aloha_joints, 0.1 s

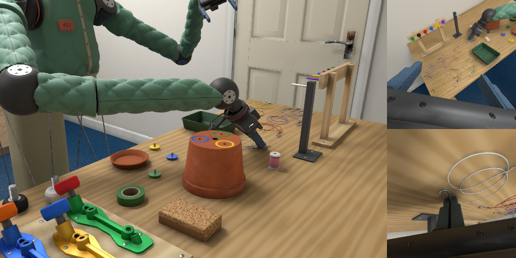R joints 67 38 -76 85 -109 49 2, 962 -119 16, 45 44 -78, -70 71 0, 2. L joints 32 54 -2 134 -106 79 -15, 655 309 374, 67 -51 -54, -73 -56 -38, 110. Torso joints 636. Camera 1203 -1101 413, -40 85 -34, 90 43 2
[0.566, 0.951, -0.042, 2.334, -1.845, 1.374, -0.256, 1.00, 1.168, 0.657, -1.330, 1.487, -1.907, 0.850, 0.032, 0.02, 0.636]

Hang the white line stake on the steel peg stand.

[0.566, 0.951, -0.041, 2.335, -1.844, 1.374, -0.256, 1.00, 1.181, 0.660, -1.327, 1.499, -1.904, 0.866, 0.029, 0.00, 0.636]
